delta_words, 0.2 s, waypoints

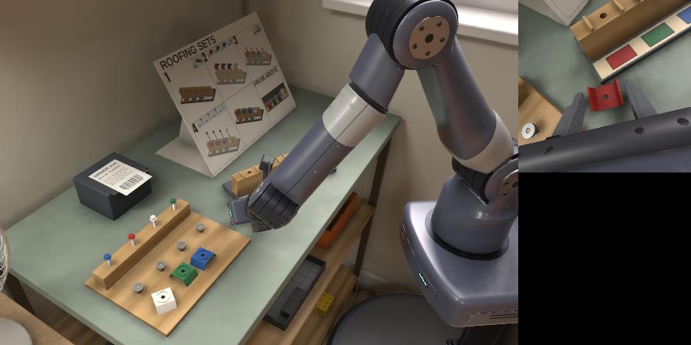R -14 651 703, -20 71 67, 96 1 28, 54. Base. Camera 672, 1 61 79, 100 -1 0

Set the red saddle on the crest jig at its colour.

R right 0 close 12
